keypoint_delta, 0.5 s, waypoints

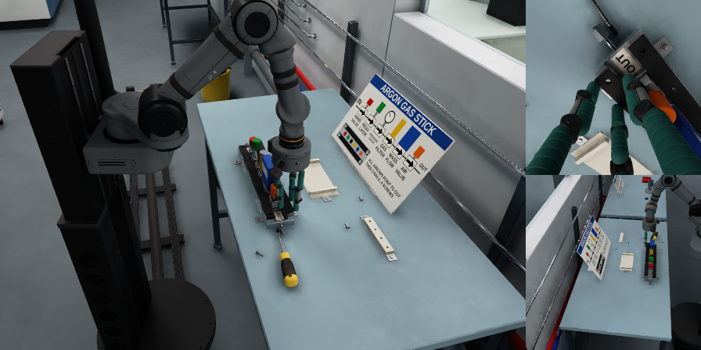R 74 786 946, 1 100 1, -97 1 -25, 34. Base. Camera 846, 0 59 81, 100 0 0

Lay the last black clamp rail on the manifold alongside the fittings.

R499511500467500493533499509 B500500500
